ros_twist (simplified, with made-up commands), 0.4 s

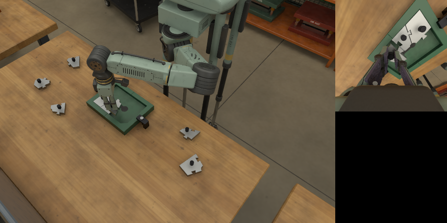R 612 -65 98, 0 1 -100, -81 -58 0, 14. Base. Camera 1048 508 963, -49 -34 -80, -56 83 0

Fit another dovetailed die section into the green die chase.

twist: {linear: {x: -0.003, y: -0.006, z: -0.056}, angular: {x: 0.00, y: 0.01, z: 0.01}}
gripper: {position: 0.000}
cmd_vel: {linear: {x: 0.000, y: 0.000}, angular: {z: 0.000}}
